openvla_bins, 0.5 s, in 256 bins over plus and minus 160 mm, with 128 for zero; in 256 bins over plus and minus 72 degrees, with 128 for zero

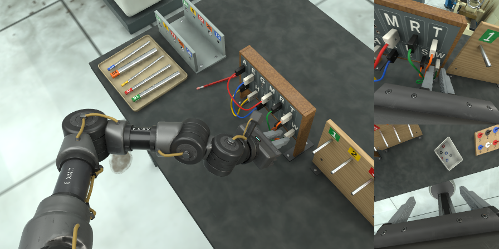R 262 269 559, 12 50 86, 48 72 -49, 110. L 239 34 1000, 76 -16 62, 54 69 -48, 16. Base. Camera 1037, -12 -50 -86

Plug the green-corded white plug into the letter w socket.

128 128 128 128 128 128 255 91 128 85 128 128 128 92 128 128 128
